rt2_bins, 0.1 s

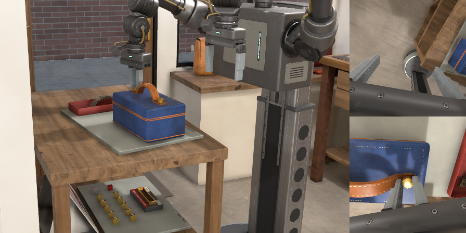R 495 -156 150, 0 0 -100, 21 -98 0, 21. L 505 311 291, 0 0 -100, 0 -100 0, 110. Base. Camera 1415 1323 586, -57 -77 -30, -81 59 2

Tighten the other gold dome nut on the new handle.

0 128 128 128 128 128 128 227 128 128 128 128 128 128 0 128 128 128
